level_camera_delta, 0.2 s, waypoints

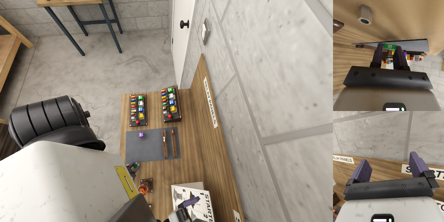R 117 513 -166, 83 -38 42, 38 -17 -91, 94. L -194 872 -25, 44 71 55, -77 -2 64, 28. Base. Head 56 69. Camera 906, 0 93 36, 100 0 0

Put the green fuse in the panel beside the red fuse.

R500500500 L497467526510512514494 B500500500 E499500
